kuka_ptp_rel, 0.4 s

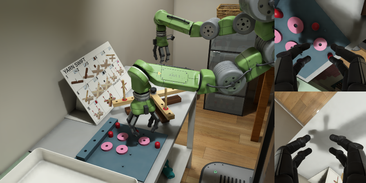R joints 16 8 52 41 44 -126 -107, 557 -333 110, 0 0 -100, -72 70 0, 45, tips 19 -30 147, 18 30 147, -18 30 146, -18 -30 146. L joints 18 -24 64 61 45 -127 67, 438 315 76, 0 0 -100, -77 -64 0, 48, tips 19 32 147, 18 -32 147, -18 -32 147, -18 32 147. Torso joints 753. Base. Camera 143 1050 703, 34 -80 -49, -93 -36 -5

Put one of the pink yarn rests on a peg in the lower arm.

R: GRIP(44.8)
L: PTP_REL {A1 -0.07, A2 1.54, A3 -4.42, A4 -0.51, A5 -3.26, A6 5.38, A7 -3.19}
